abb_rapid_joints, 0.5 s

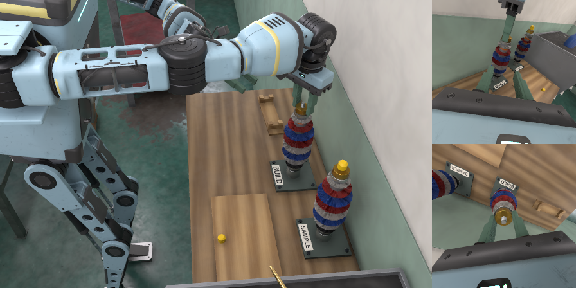R joints 100 -1 -93 28 92 -88 -11, 630 -94 272, 0 1 -100, -65 76 0, 34. L joints 56 37 -70 117 7 -39 -127, 493 18 260, 71 -63 -31, -66 -75 1, 43. Torso joints 508. Base. Camera 412 -938 971, -1 71 -70, 100 -1 -2
T_ROB_R: MoveAbsJ [99.6,-0.7,-92.5,28.3,92.3,-88.1,-11.4], vmax, fine, tool0;
T_ROB_R: g_MoveTo 33.8;
T_ROB_L: MoveAbsJ [56.1,37.4,-69.5,117.3,7.1,-39.0,-127.4], vmax, fine, tool0;
T_ROB_L: g_MoveTo 42.6;
Set_torso [507.9];
Set_base [0.0,0.0,0.0];

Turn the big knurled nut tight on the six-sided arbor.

T_ROB_R: MoveAbsJ [99.3,-0.7,-91.2,28.3,90.9,-88.6,11.7], vmax, fine, tool0;
T_ROB_R: g_MoveTo 22.2;
T_ROB_L: MoveAbsJ [56.1,37.4,-69.5,117.4,7.0,-39.0,-127.4], vmax, fine, tool0;
